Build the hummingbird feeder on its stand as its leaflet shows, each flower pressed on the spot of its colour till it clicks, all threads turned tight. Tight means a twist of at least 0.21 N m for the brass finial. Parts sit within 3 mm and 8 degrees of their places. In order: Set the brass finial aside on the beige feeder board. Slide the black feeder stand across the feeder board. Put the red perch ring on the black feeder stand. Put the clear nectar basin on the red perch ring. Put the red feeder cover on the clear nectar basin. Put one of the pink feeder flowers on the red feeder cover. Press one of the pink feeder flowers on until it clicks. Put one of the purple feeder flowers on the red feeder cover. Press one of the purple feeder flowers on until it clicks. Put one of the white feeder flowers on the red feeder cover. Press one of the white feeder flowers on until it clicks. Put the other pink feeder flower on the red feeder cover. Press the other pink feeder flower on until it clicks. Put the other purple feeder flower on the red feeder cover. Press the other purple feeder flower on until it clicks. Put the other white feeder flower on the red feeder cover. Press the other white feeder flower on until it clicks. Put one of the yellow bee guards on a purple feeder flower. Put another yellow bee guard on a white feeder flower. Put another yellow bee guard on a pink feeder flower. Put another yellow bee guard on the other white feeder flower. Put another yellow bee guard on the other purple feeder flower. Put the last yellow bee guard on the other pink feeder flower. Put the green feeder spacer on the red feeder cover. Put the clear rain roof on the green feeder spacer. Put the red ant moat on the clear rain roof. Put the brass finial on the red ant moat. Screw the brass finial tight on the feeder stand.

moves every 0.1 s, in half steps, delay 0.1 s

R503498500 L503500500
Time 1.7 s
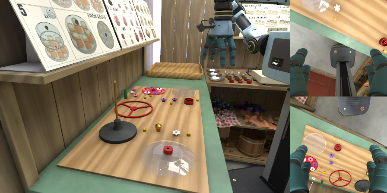C521 R593518494500600500518500402112t519434631i519566631m481566631r481434631e638474556 L566526415500600500482500598112t519566631i519434631m481434631r481566631e629485374

B502502500
B507507501
R502500496 L502500496 B514515502
B520523503
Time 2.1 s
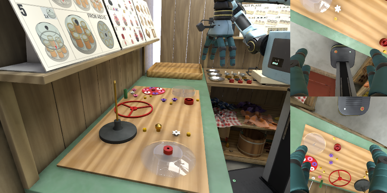C521 R592518493500600500518500402112t519434631i519566631m481566631r481434631e637474554 L565526414500600500482500598112t519566631i519434631m481434631r481566631e628486372

L498502489 B526530504
B532536505
B537542506
B541546506
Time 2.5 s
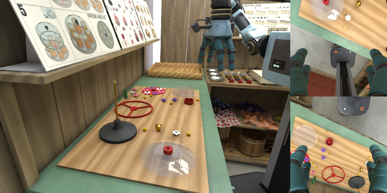C521 R582518475500600500519500402112t519434631i519566631m481566631r481434631e627473539 L556526396500600500481500598112t519566631i519434631m481434631r481566631e621486358

B544549507
B546551507
B546552507
B546551507
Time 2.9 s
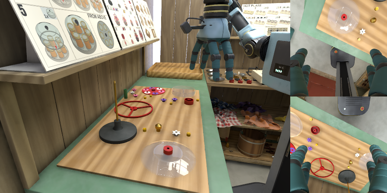C521 R567518448500600500521500402112t519434631i519566631m481566631r481434631e611474515 L542526369500600500479500598112t519566631i519434631m481434631r481566631e608486333

B545550507
B542547507
B539544506
B534539505
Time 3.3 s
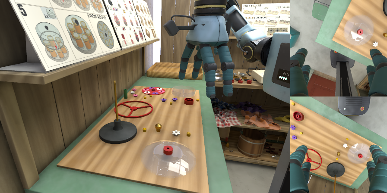C521 R553518422500600500523500403112t519434631i519566631m481566631r481434631e595474489 L530527342500600500477500597112t519566631i519434631m481434631r481566631e596485307

B529533504
B523526504
B517519503
B510511502
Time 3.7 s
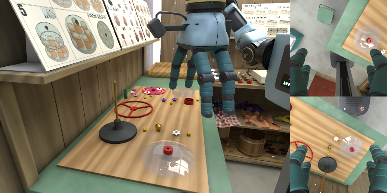C521 R544518404500600500524500403112t519434631i519566631m481566631r481434631e585474471 L522527324500600500475500597112t519566631i519434631m481434631r481566631e588485289

hold
hold
B500500500
R500500503
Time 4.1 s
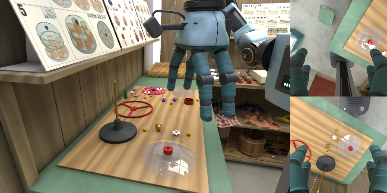C521 R543518403500600500525500403112t519434631i519566631m481566631r481434631e583474468 L521526322500600500475500597112t519566631i519434631m481434631r481566631e587485285

R494498503499502501500
R489496512498504504500e510500508
R486492529495506507500e522502515
R482492546494508508500e531504523
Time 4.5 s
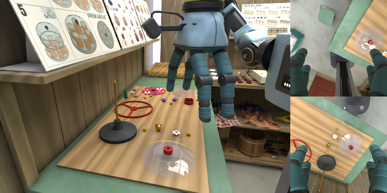C521 R542518404499600499523499403112t519434631i519566631m481566631r481434631e583474468 L521527322500600500475500597112t519566631i519434631m481434631r481566631e587486285

R476490560491510511500e538510530
R471490569489512512500e545516535
R467492580488512514500e550522541
R468496590484512515500e556532544
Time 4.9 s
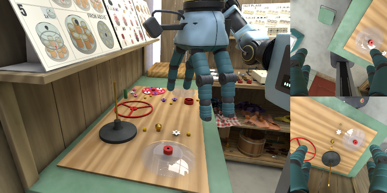C521 R537516414493600493518495402112t519434631i519566631m481566631r481434631e589476473 L521526323500600500475500597112t519566631i519434631m481434631r481566631e587485285

R469502598482510516500e558540550
R472510600478508517500e557552551
R474520596477504516500e551562551
R474532588475500517500e543572548
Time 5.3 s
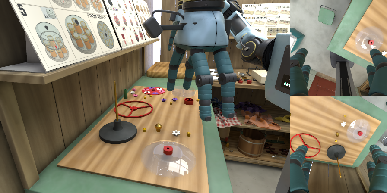C521 R531517430484597482513484402112t519434631i519566631m481566631r481434631e599483482 L521526323500600500475500597112t519566631i519434631m481434631r481566631e587486285

R473544575475494517500
R473556557475490517500e522588539
R471564534477482516500e505590533
R470570511478476517500e492592526
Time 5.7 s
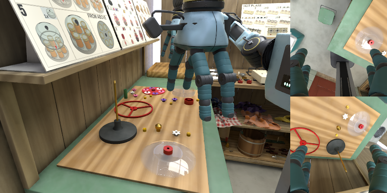C521 R527523441477592468517471406112t519434631i519566631m481566631r481434631e606496490 L521526323500600500475500597112t519566631i519434631m481434631r481566631e587486285

R468572486481470517500e474588518
R467570463485464519500e460586512
R465566443489460521500e450570504
R466558429496456522500e442558498
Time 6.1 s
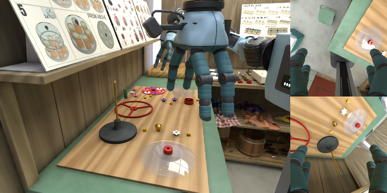C521 R520536440475583451538462416112t519434631i519566631m481566631r481434631e603511494 L521526323500600500475500597112t519566631i519434631m481434631r481566631e587486285

R469550420500456524500e438544491 Le497504503
R473542419504454523500e440528490
R479536422509456525500e443514487
R481532428511458525500e446504484
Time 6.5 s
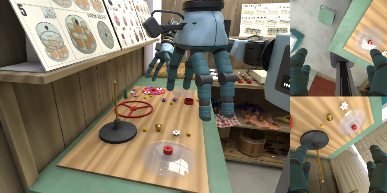C521 R515544429478580444560467428112t519434631i519566631m481566631r481434631e593519493 L521526323500600500475500597112t519566631i519434631m481434631r481566631e587486285

R486526437514462525500e451498485
R487522447516464523500e454496482
R489518458517468522500e464482484 Le499498501
R490516468517474519500e471478486
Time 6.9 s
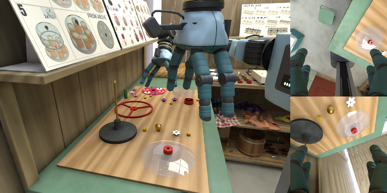C521 R512549417480582446581483444112t519434631i519566631m481566631r481434631e585519490 L521526323500600500475500597112t519566631i519434631m481434631r481566631e587486285

R491510478516478518500e478472488 Le500500503
R492508485516482515500e482472489
R495506491514486512500e488480492
R497504494511490509500e492482494
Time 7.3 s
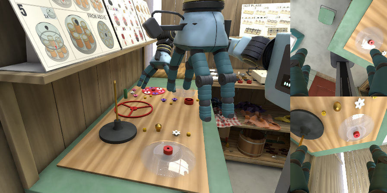C521 R510552413479584451589496454112t519434631i519566631m481566631r481434631e581516488 L521526323500600500475500597112t519566631i519434631m481434631r481566631e587485285

hold
hold
hold
hold
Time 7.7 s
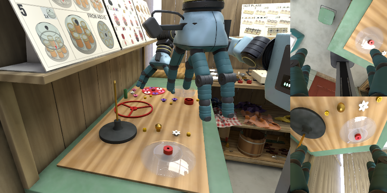C521 R509552413478585453590500457112t519434631i519566631m481566631r481434631e580514488 L521526323500600500475500597112t519566631i519434631m481434631r481566631e587485285

hold
hold
hold
R504498496
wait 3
R494522505497496503500t500502500i500498500m500498500r500502500
R485550513493490504500t500512500i500488500m500488500r500512500
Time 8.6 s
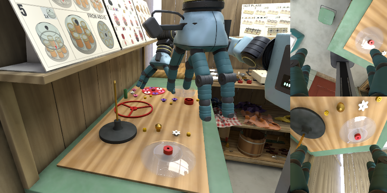C521 R509552413478585453590500457112t519434631i519566631m481566631r481434631e580514488 L521526323500600500475500597112t519566631i519434631m481434631r481566631e587485285

R473582527488478505500
R464602538483470508500t500511500i500489500m500489500r500511500
R461618543480468507500t500511499i500490499m500490499r500510499
R463626539480470507500t500511500i500489500m500489500r500511500e468520486
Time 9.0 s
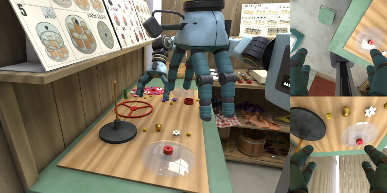C521 R506563416481582446594499467092t519446631i519554632m481554632r481446632e580516488 L521526323500600500475500597112t519566631i519434631m481434631r481566631e587485285

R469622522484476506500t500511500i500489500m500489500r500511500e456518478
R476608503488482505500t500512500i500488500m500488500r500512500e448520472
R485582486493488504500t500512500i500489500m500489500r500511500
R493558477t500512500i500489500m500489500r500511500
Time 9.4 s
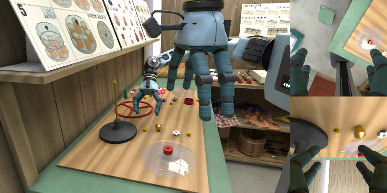C521 R500583420489575435598499482065t519460631i519542631m481542631r481458631e574519485 L521526323500600500475500597112t519566631i519434631m481434631r481566631e587485285

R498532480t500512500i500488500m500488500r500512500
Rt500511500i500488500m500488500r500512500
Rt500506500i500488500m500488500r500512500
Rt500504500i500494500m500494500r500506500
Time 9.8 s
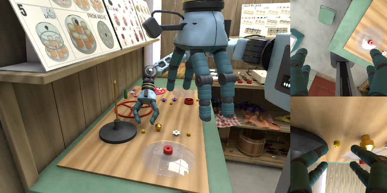C521 R498591417490574434599500485037t519475631i519529632m481529632r481471632e570521482 L521526323500600500475500597112t519566631i519434631m481434631r481566631e587485285

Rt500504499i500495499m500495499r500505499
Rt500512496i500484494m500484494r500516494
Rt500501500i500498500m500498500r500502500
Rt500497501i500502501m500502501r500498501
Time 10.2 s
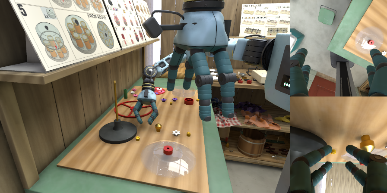C521 R498591417490574434599500485020t519483630i519519630m481519630r481481630e570521482 L521526323500600500475500597112t519566631i519434631m481434631r481566631e587485285

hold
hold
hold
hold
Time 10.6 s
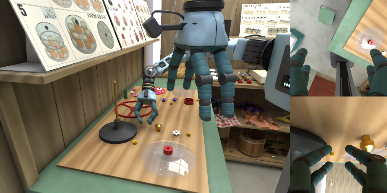C521 R498591417490574434599500485024t519480631i519520631m481520631r481480631e570521482 L521526323500600500475500597112t519566631i519434631m481434631r481566631e587485285

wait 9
R507480499500504500500t500493500i500507500m500507500r500493500
R515464502500510500500
R532454506500520500500
R552456510500528500500
R569466514500534500500
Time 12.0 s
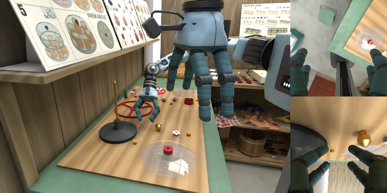C521 R500587418486574435598500480036t519473631i519526631m481526631r481474631e574520485 L521526323500600500475500597112t519566631i519434631m481434631r481566631e587485285

R576476512500536500500
R568492506499534501500
R552504499497528500500
R532516490499520499500
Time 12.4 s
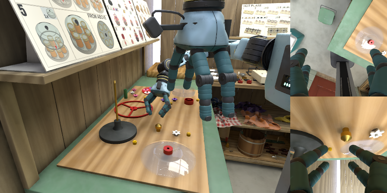C521 R511583420473575439592501460038t519473631i519527631m481527631r481473631e590524492 L521526323500600500475500597112t519566631i519434631m481434631r481566631e587485285

R514520485499512499500
R505518488
hold
hold
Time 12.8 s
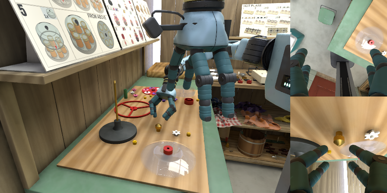C521 R514586419468574441588500452038t519473631i519527631m481527631r481473631e594525493 L521526322500600500475500597112t519566631i519434631m481434631r481566631e587485285

hold
hold
hold
R498512489
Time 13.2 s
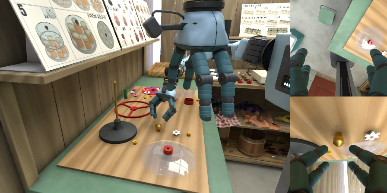C521 R514586419468574441588500452038t519473631i519527631m481527631r481473631e593525493 L521526323500600500475500597112t519566631i519434631m481434631r481566631e587485285

R493524480
R490532474
R489532475
R493526480
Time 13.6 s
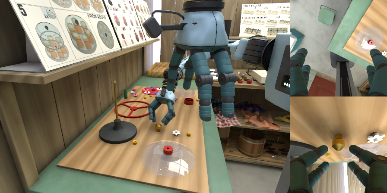C521 R513590416468574441588500452038t519473631i519527631m481527631r481473631e590525492 L521526323500600500475500597112t519566631i519434631m481434631r481566631e587485285

R495520486
R499510490
hold
hold
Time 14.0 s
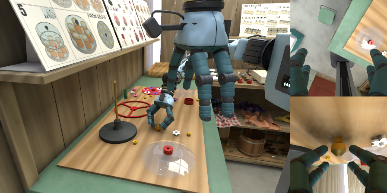C521 R512594413468574441588500452038t519473631i519527631m481527631r481473631e585524490 L521526323500600500475500597112t519566631i519434631m481434631r481566631e587485285

hold
hold
Rt500510500i500489500m500489500r500511500
Rt500504500i500494499m500494499r500506499
Rt500503500i500496500m500496500r500504500
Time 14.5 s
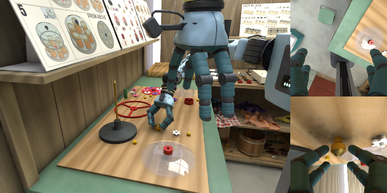C521 R512594413468574441588500452029t519478631i519523631m481523631r481477631e585524490 L521526323500600500475500597112t519566631i519434631m481434631r481566631e587485285

Rt500501500i500498500m500498500r500502500
Rt500507499i500491498m500491498r500509498
Rt500511496i500484494m500484494r500516494
Rt500513495i500480492m500482492r500518492
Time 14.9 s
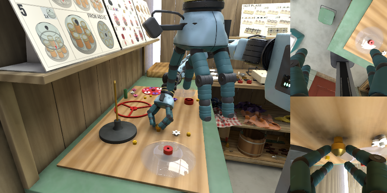C521 R512594413468574441588500452024t519480631i519520631m481517630r481483630e585524490 L521526323500600500475500597112t519566631i519434631m481434631r481566631e587485285

Rm500487495r500513495
R501496499t500513496i500480492
R501490499
R501484499
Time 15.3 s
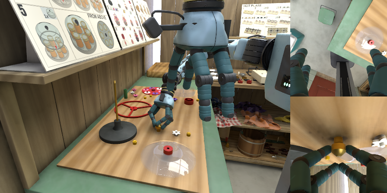C521 R512594413468574441588500452022t519481630i519519631m481506626r481494626e585524490 L521526323500600500475500597112t519566631i519434631m481434631r481566631e587485285

R503478500
R504470499
R501464499
R501466499
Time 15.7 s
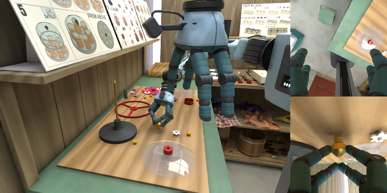C521 R512590413468574441588500452022t519481630i519519631m481506627r481494627e586524491 L521526323500600500475500597112t519566631i519434631m481434631r481566631e587485285

hold
R503488497
hold
hold
